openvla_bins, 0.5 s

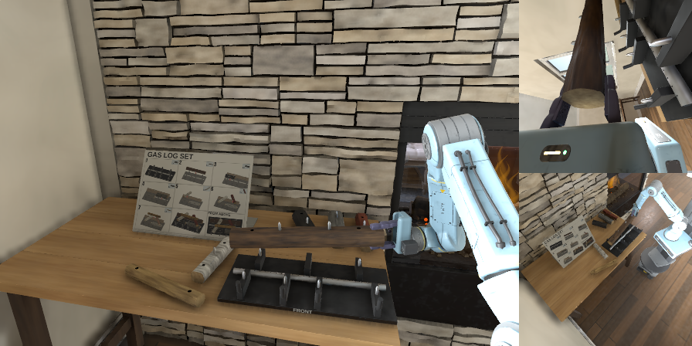R 302 186 918, -99 11 -6, 8 93 35, 47. Base. Camera 615, -2 -94 -33

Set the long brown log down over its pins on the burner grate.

135 152 149 129 137 141 131 128 128 128
